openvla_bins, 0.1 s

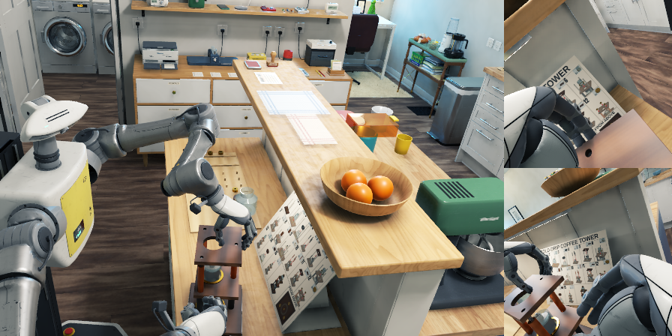R -122 317 1021, -31 -1 95, 95 -9 31, 19, tips 16 33 134, 25 69 135, 6 68 135, -11 69 131. L -52 210 1237, -8 86 50, -100 -6 -6, 45, tips 13 -19 134, 25 -80 135, 7 -80 135, -11 -80 131. Base. Camera 1888, 8 -86 -50

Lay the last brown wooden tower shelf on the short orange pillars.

128 128 128 128 128 128 47 128 128 128 128 128 128 128 128 128 128 128 128 128 129 129 128 128 128 75 128 128 128 128 128 128 128 128 128 128 128 128 128 128 128
